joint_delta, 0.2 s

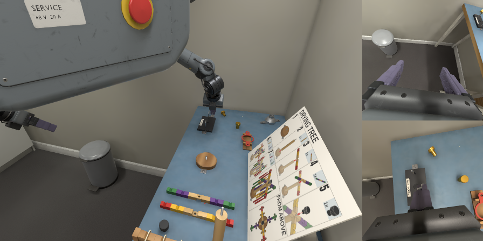R joints 68 10 135 106 32 -53 47, 193 -604 100, 26 -38 -89, -83 -56 0, 1. L joints 36 34 -48 84 -61 -11 -138, 508 84 180, 13 -62 -77, -94 -33 11, 94. Torso joints 681. Camera -340 95 587, 64 -56 -53, -67 -74 -3

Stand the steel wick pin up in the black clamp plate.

R526464520497412555621499 L499500500499501500499500 T501
